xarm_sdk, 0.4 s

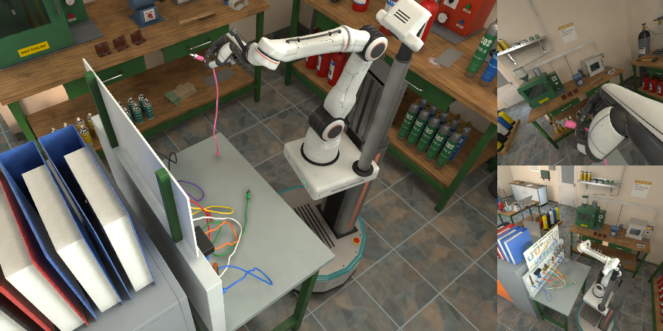R 493 -198 560, 73 -36 -58, -44 -90 -1, 0, tips 23 56 156, 26 75 158, 9 64 89, -14 61 79, -31 59 72. Base. Camera 831 953 1409, -26 -58 -77, -92 39 1
arm.set_servo_cartesian([492.7, -198.4, 559.6, -179.2, -54.8, -27.0])
arm.set_gripper_position(0)
arm.move_thumb(23.1, 56.5, 155.8)
arm.move_index(26.3, 74.6, 158.0)
arm.move_middle(9.3, 63.8, 88.8)
arm.move_ring(-14.5, 61.4, 79.1)
arm.move_little(-31.2, 59.2, 72.1)
base.move(0.0, 0.0, 0.0)

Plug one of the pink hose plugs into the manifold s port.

arm.set_servo_cartesian([475.9, -175.3, 516.1, -169.1, -47.2, -21.5])
arm.move_thumb(26.4, 72.9, 146.6)
arm.move_index(29.7, 59.4, 148.5)
arm.move_middle(9.3, 63.9, 88.8)
arm.move_ring(-15.0, 62.1, 79.0)
arm.move_little(-30.2, 58.7, 72.7)
base.move(-0.1, 0.0, 0.0)
